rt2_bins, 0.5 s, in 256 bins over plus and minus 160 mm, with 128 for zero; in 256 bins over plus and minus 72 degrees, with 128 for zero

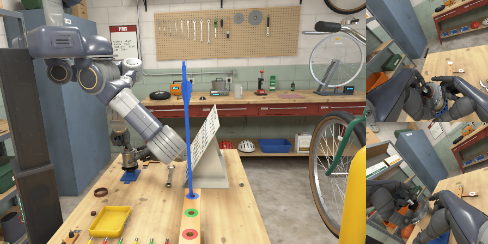R 261 -19 957, -82 49 -29, 51 86 0, 72, tips 15 -13 123, 15 106 124, 6 43 74, -10 40 66, -21 39 59. L 252 -13 991, 21 -3 -98, -18 -98 0, 22, tips 17 -21 106, 17 -73 108, 7 -44 74, -10 -40 66, -21 -39 59. Base. Camera -221 -1005 1393, 60 76 -26, 78 -63 -3

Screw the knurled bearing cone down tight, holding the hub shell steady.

0 128 128 128 128 128 128 64 128 128 128 128 128 128 128 128 128 128 128 128 128 128 128 127 128 128 128 128 135 219 128 128 128 129 135 128 128 128 128 128 128 128 128 128 128 128 128 128
